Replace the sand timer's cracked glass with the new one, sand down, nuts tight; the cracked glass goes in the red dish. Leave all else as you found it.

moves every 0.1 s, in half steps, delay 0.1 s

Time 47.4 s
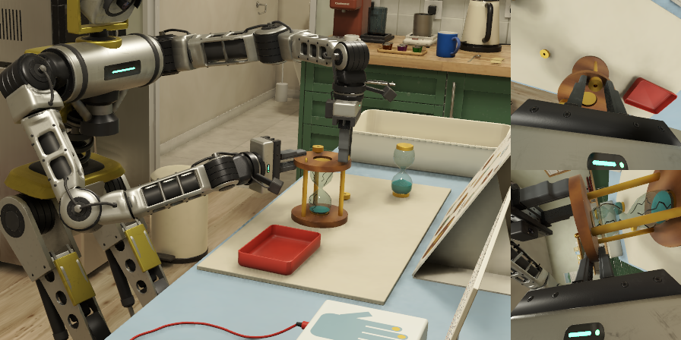C517 R530628696579500562500600500012e418648655 L551625684500600500466500406034e513575746

L500500500499616499500
L500500500499618499500
L501500501500618500500
L500500500500618500500
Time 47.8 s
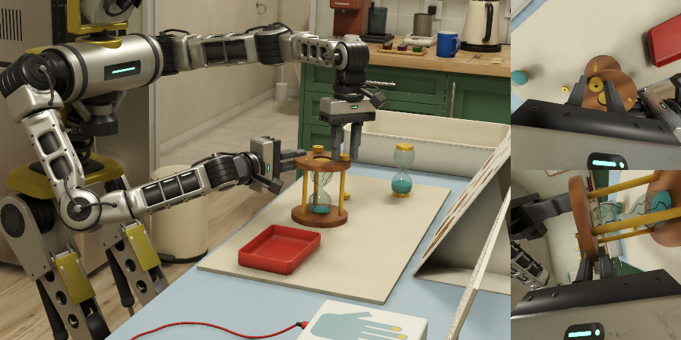C517 R530628696579500562500600500012e418648655 L551625684500600500406500467034e514576746

L500500500500618500500
L500500500500618500500
L500500500499618501500
L500500500499618501500
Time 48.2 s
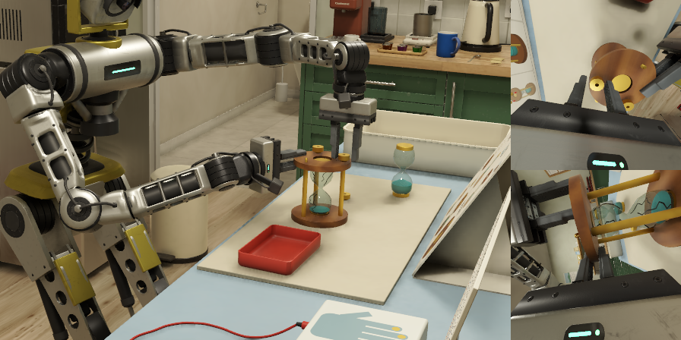C517 R530628696579500562500600500012e418648655 L551625684500600500415500553034e514576746

L500500500500618500500
L500500500500618500500
L500500500500618500500
L499500501500618500500
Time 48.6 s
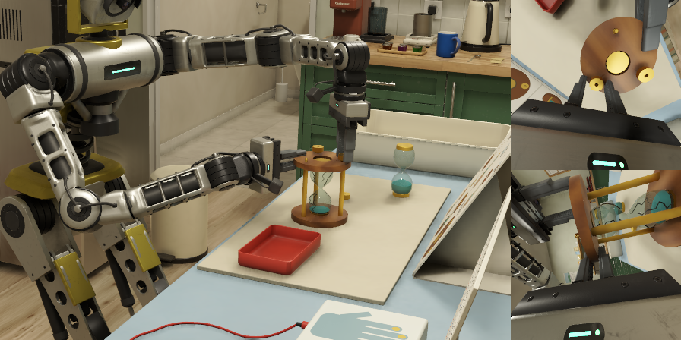C517 R530628696579500562500600500012e418648655 L551625684500600500488500599034e514577746

L497500500500618500500
L500500500500608500466
L500500500500568500500
L501500501500524500500
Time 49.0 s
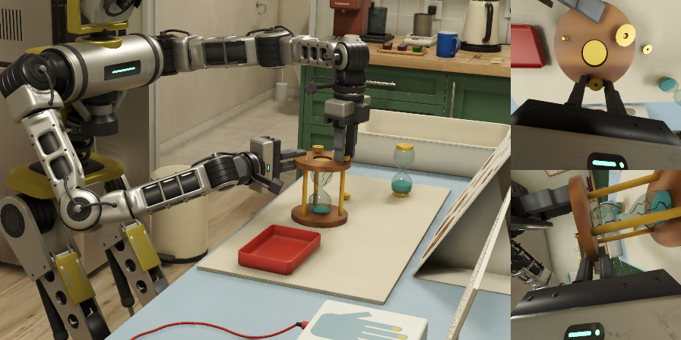C517 R530628696579500562500600500012e418648655 L551625684500600500567500574024e514578746

hold
L501500501500492500500
L500500500500450500500
L500500500500406500500
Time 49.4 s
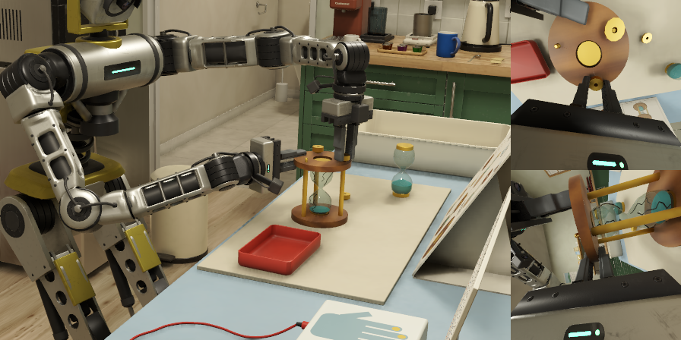C517 R530628696579500562500600500012e418648655 L551625684500600500574500568023e514578746

L500500500500386500500e500490500
L500500500500382500500
L500500500500382500500
L500500500500382500500
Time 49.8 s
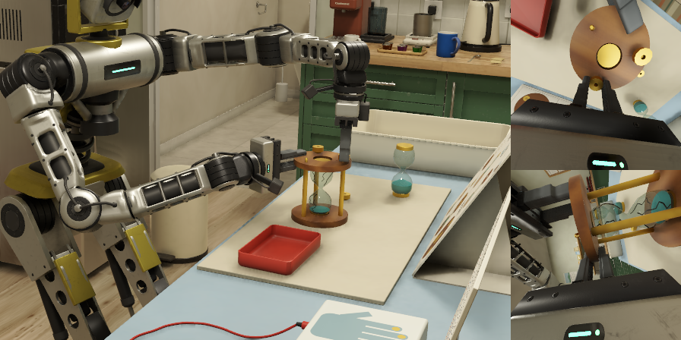C517 R530628696579500562500600500012e417648655 L551625684500600500504500600023e514576746

L500500500501382499500
L500500500501382499500
L501500499500382500500
L501500499500382500500
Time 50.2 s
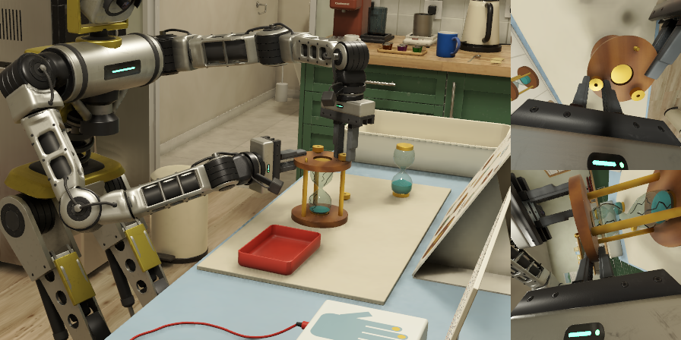C517 R530628696579500562500600500012e417648655 L551625684500600500425500566023e514576746

L501500499500382500500
L501500499500382500500
L501500499500382500500
L501500499500382500500
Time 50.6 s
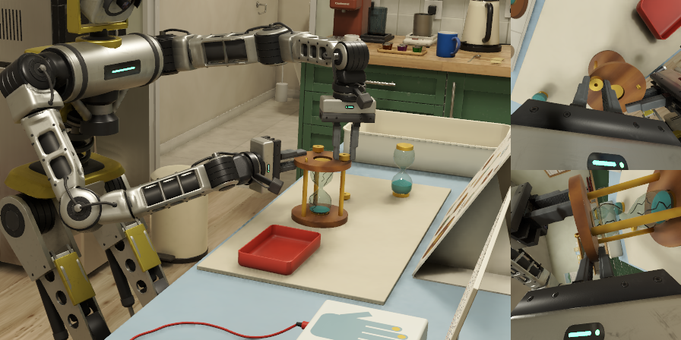C517 R530628696579500562500600500012e418648655 L550625684500600500401500483023e514576746

L501500499500382500500
L501500499500382500500
L503500497500382500500
L504500499501382499500
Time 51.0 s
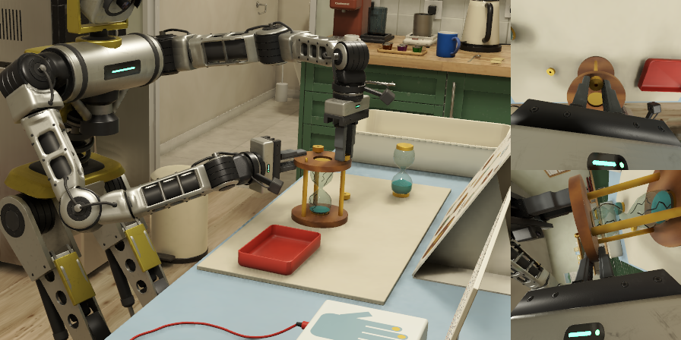C517 R530628696579500562500600500012e418648655 L550625684500600500451500413023e514575746

L503500500501380499500
L503500500501380499500
L503500500501382499500e496490501
L503500500501382499500
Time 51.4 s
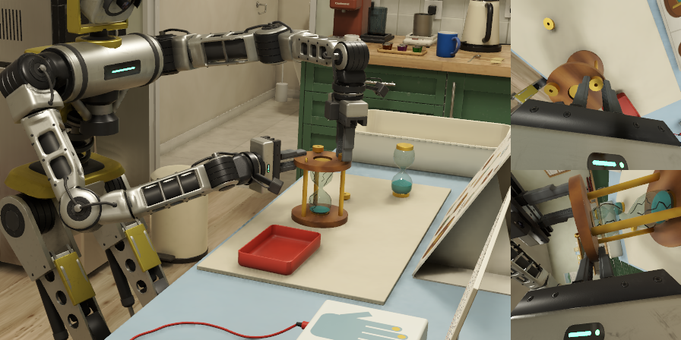C517 R530628696579500562500600500012e418648655 L550625684500600500538500407023e513575746

L503500500501382499500
L503500500500382500500
L503500500500382500500
L501500501500390500500
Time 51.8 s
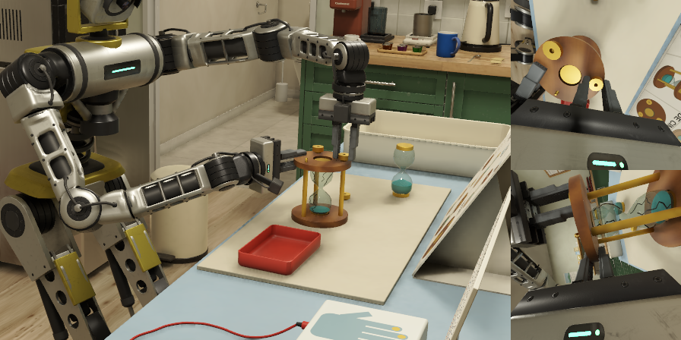C517 R530628696579500562500600500012e418648655 L550625684500600500596500471023e513573746

L501500501500430500500
hold
hold
hold
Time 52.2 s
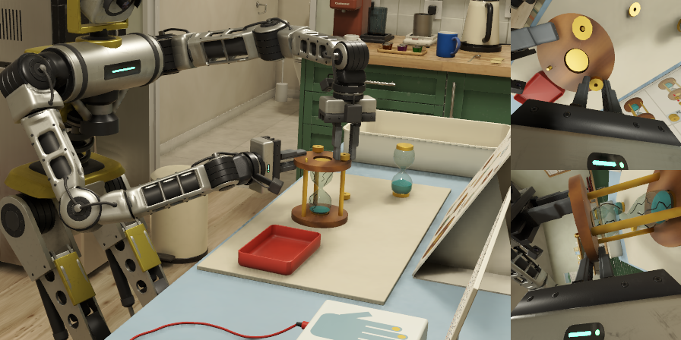C517 R530628696579500562500600500012e418648655 L551625684500600499597500523023e513572746

L501500501501500501511
hold
L500500500500500500500
L499500499
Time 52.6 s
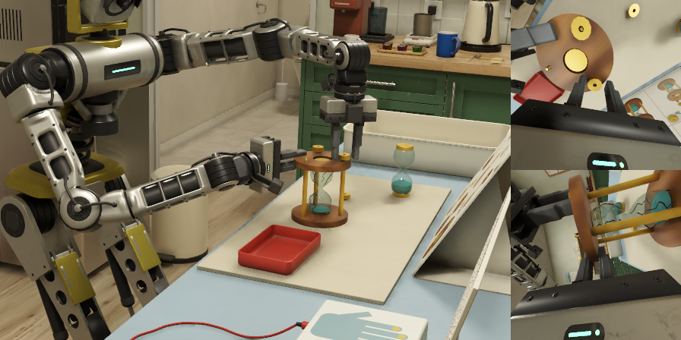C517 R530628696579500562500600500012e418648655 L551625684500600500597500523034e513573746

L500498500500526500500
L500500500500574500500
L499500499500608500500
L500500500500616500500
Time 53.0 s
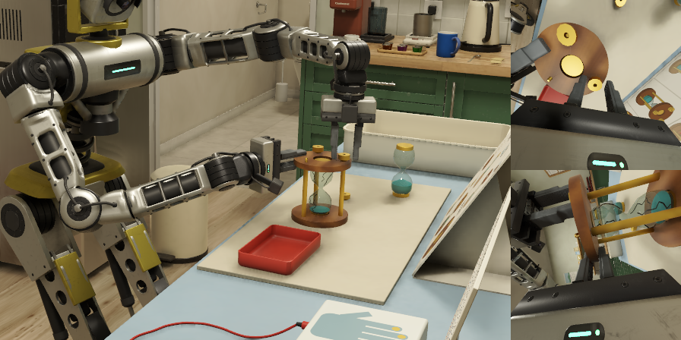C517 R530628696579500562500600500012e417648655 L551625684500600500599500487034e513573746

L500500500499618499500
L500500500499618499500
L500500500500618500500
L500500500500618500500
